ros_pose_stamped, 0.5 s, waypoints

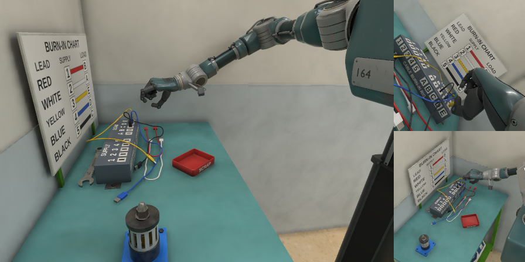R 552 -454 955, 62 -3 -78, 72 42 55, 13, tips 17 27 106, 17 66 107, 7 43 74, -10 40 66, -22 39 60. Base. Camera 516 367 1194, -17 -91 -39, -98 17 4
pose: {position: {x: 0.5524, y: -0.4541, z: 0.9554}, orientation: {x: 0.511, y: 0.794, z: 0.165, w: 0.286}}
gripper: {position: 0.0129}
thumb: {thumb_x: 0.0170, thumb_y: 0.0270, thumb_z: 0.1060}
index: {index_x: 0.0173, index_y: 0.0665, index_z: 0.1075}
middle: {middle_x: 0.0065, middle_y: 0.0435, middle_z: 0.0744}
ring: {ring_x: -0.0098, ring_y: 0.0400, ring_z: 0.0660}
little: {little_x: -0.0216, little_y: 0.0386, little_z: 0.0600}
base: {forward: 0.0000, left: 0.0000, turn_left: 0.000}

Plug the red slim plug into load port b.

pose: {position: {x: 0.5558, y: -0.5183, z: 0.9433}, orientation: {x: 0.655, y: 0.732, z: 0.068, w: 0.172}}
gripper: {position: 0.0136}
thumb: {thumb_x: 0.0170, thumb_y: 0.0271, thumb_z: 0.1059}
index: {index_x: 0.0169, index_y: 0.0670, index_z: 0.1076}
middle: {middle_x: 0.0061, middle_y: 0.0435, middle_z: 0.0743}
ring: {ring_x: -0.0098, ring_y: 0.0396, ring_z: 0.0660}
little: {little_x: -0.0214, little_y: 0.0386, little_z: 0.0601}
